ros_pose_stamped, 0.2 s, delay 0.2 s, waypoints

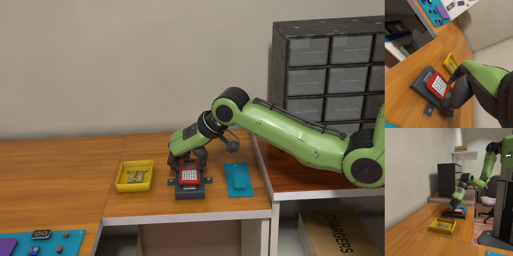R 609 -189 46, 17 -36 -92, 90 44 0, 26, tips 14 18 124, 15 74 125, 7 44 68, -10 41 61. Base. Camera 208 530 560, 42 -79 -44, -89 -44 -6
pose: {position: {x: 0.6090, y: -0.1893, z: 0.0457}, orientation: {x: 0.520, y: 0.830, z: -0.108, w: 0.170}}
gripper: {position: 0.0256}
thumb: {thumb_x: 0.0137, thumb_y: 0.0184, thumb_z: 0.1238}
index: {index_x: 0.0149, index_y: 0.0737, index_z: 0.1253}
middle: {middle_x: 0.0065, middle_y: 0.0442, middle_z: 0.0679}
ring: {ring_x: -0.0099, ring_y: 0.0412, ring_z: 0.0606}
base: {forward: 0.0000, left: 0.0000, turn_left: 0.000}

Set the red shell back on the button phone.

pose: {position: {x: 0.6085, y: -0.1887, z: 0.0415}, orientation: {x: 0.519, y: 0.830, z: -0.108, w: 0.170}}
gripper: {position: 0.0300}
thumb: {thumb_x: 0.0145, thumb_y: 0.0137, thumb_z: 0.1238}
index: {index_x: 0.0149, index_y: 0.0787, index_z: 0.1253}
middle: {middle_x: 0.0065, middle_y: 0.0436, middle_z: 0.0731}
ring: {ring_x: -0.0099, ring_y: 0.0402, ring_z: 0.0652}
base: {forward: -0.0001, left: 0.0000, turn_left: 0.000}
